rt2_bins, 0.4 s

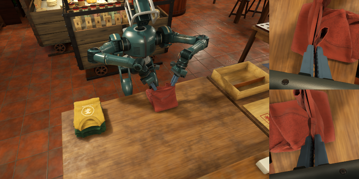R 523 -78 945, 19 44 -88, 98 -2 21, 4. L 523 52 944, 19 -44 -88, -98 0 -21, 5. Base. Camera 1253 -441 1691, -70 22 -68, 32 95 -2

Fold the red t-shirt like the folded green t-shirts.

0 128 128 128 128 128 128 244 128 128 128 128 128 128 244 123 128 128
